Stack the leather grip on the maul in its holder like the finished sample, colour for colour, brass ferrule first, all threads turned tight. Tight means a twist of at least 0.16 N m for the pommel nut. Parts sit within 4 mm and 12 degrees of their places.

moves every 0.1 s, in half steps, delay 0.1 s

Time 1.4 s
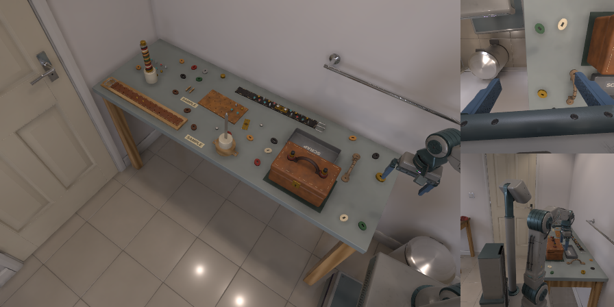C555 R649715370499600500413499550110e681645289

hold
R500496500
R500484500e500486500
R500470500e500468500
R500456500e500456500
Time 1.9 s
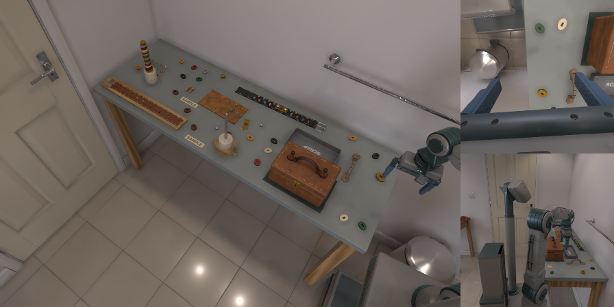C555 R648713370499600500413499550110e681645289

R500448500e501454498
R500446500e501456498
R500452500e500456500
R500456500e500456500
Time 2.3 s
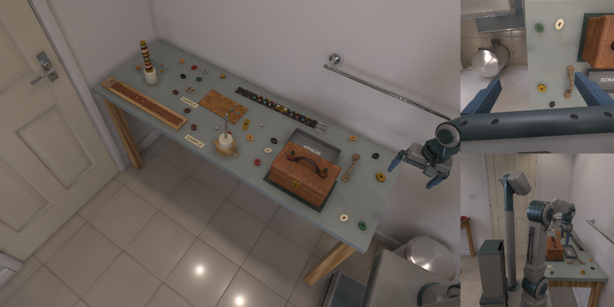C555 R648702370499600501413499550110e681636289

R500458500e500456500
R501458498e500456500
R501456498e500456500
R500456500e500456500
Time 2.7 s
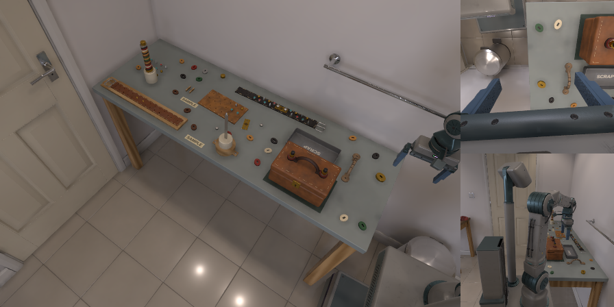C555 R648693370499600500413499550110e681627289

R502456501e500456500
R502462501e500456500
R500472500e499460502
Re499476502
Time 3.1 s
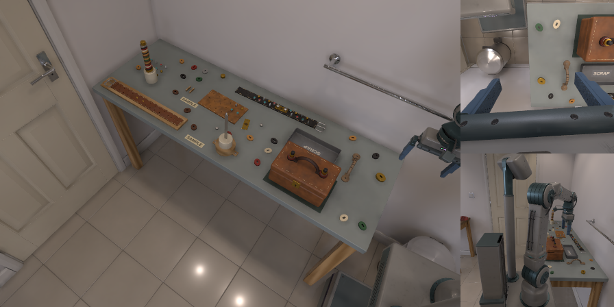C555 R649685370499600501413499550110e681618289

hold
hold
hold
hold
B499500501
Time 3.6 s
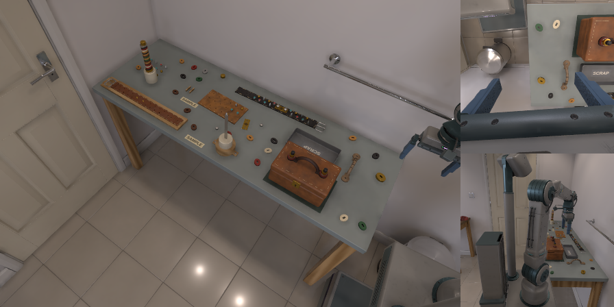C555 R648684370499600500413499550110e681615289

B493500505
B481500513
B466499523
B453499533
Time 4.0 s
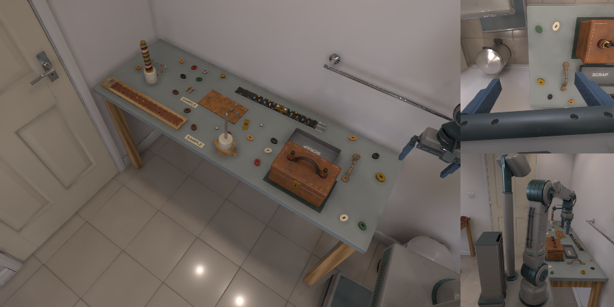C555 R646684368499600500413499549110e680615286

R497498495 B443498538
B437498541
B435497543
B437497542
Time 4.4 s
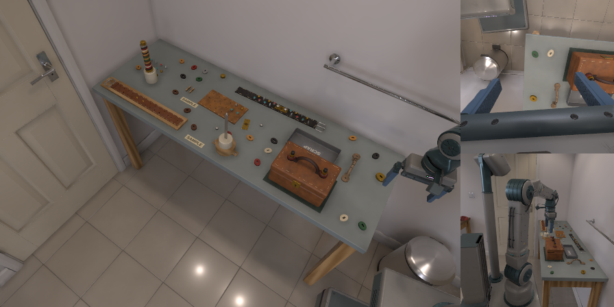C555 R626684344499600500408499539110e668615267

B442498538
B451498531
B462499524
B475499516
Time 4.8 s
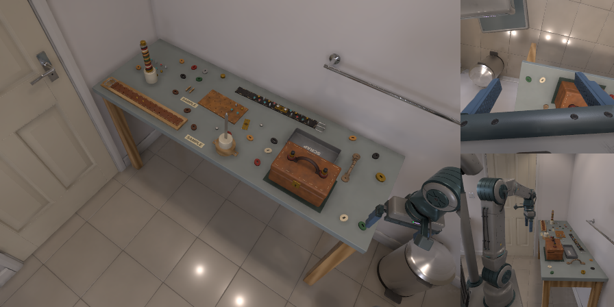C555 R607684316499600500404499529110e658615244

B489500506
R503500505 B498500505
B502500511
B501500522
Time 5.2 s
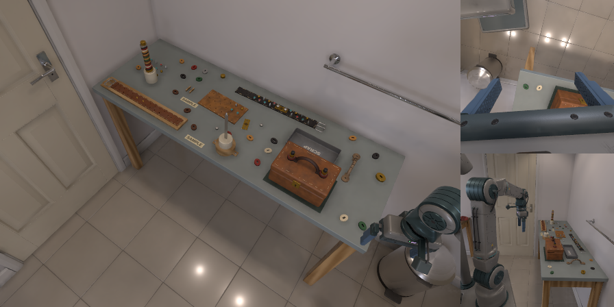C555 R603684308499600500403499526110e655615238

B500500533
R499500498 B499500542
B500500548
B500500555
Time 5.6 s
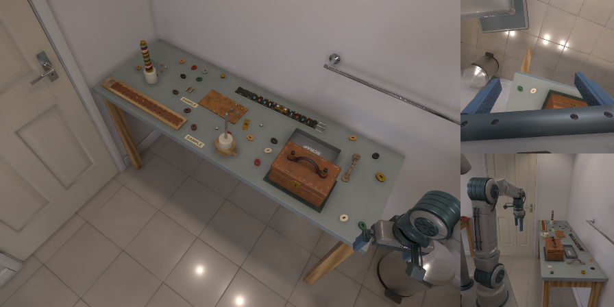C555 R596684304499600500402499518110e654615238

B500500562
B500500568
B500500574
R500500500 B500500578
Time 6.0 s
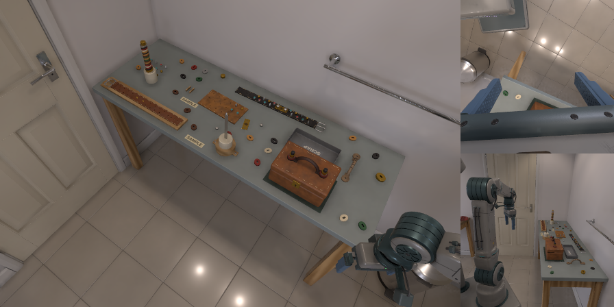C555 R582684292499600500400499501110e651615238

B500500582
B500500585
B500500588
B500500589
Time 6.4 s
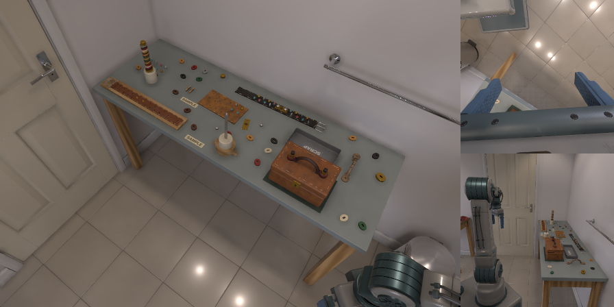C555 R568684274499600500402499478110e647615236

B500500589
B500500588
B500500586
B500500583
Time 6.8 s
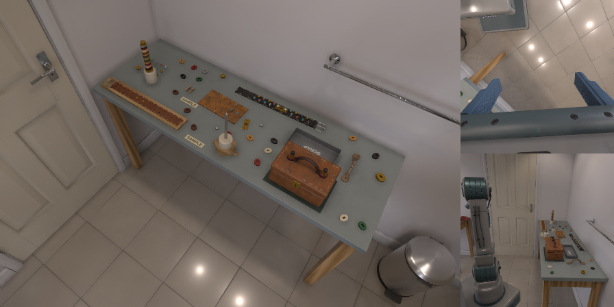C555 R557684250499600500411499455110e643615234

B500500578
B500500574
B500500568
B500500562
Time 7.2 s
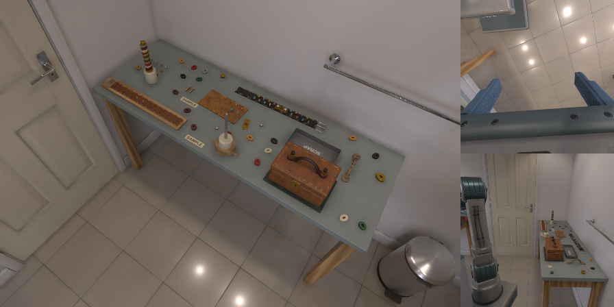C555 R552684227499600499423499436110e640615230

B500500554
B500500547
B500500539
B500500531
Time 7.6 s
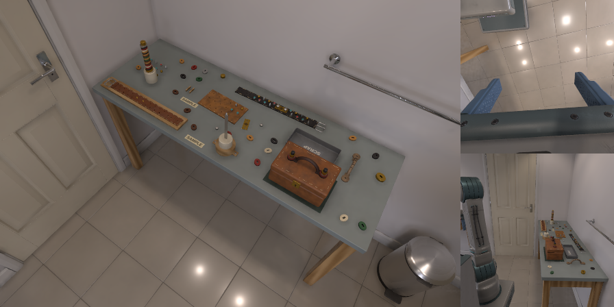C555 R552684211499600499435499424110e638615228

R499500502 B500500521
B500500512
B501500504
B504500500
